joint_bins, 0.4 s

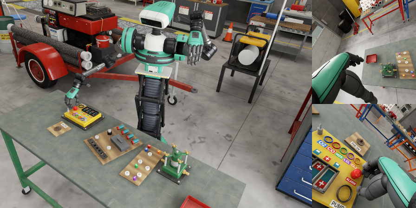R joints -17 36 23 96 35 -55 6, 384 -524 71, 0 0 -100, 94 -34 0, 32, tips 15 23 124, 21 71 126, 4 69 125, -13 70 122, -28 72 109. L joints 106 39 -51 71 61 -108 27, 538 287 643, 0 0 -100, -99 -12 0, 96, tips 15 12 123, 21 -106 124, 4 -106 125, -13 -107 122, -28 -104 102. Torso joints 442. Base. Camera 1711 316 1103, -82 -13 -55, -20 98 7

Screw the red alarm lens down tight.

135 127 122 127 122 126 132 83 128 128 128 128 128 128 128 128 128 128 128 128 128 128 128 128 128 128 127 128 128 128 255 128 128 128 128 128 128 128 128 128 128 128 128 128 128 128 128 128 128 128
